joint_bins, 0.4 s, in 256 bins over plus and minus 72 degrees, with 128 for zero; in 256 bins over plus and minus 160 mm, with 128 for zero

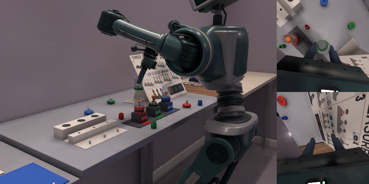R joints 92 65 -73 107 -84 108 133, 420 -320 217, -1 0 -100, 100 1 -1, 54. L joints 112 23 -103 125 -91 91 -43, 365 90 164, 30 23 -93, 61 -79 1, 41. Torso joints 406. Base. Camera -427 1144 406, 59 -78 -22, -80 -60 0

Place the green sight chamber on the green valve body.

128 128 128 128 128 128 128 125 130 120 134 143 139 132 160 73 128 128 128 128
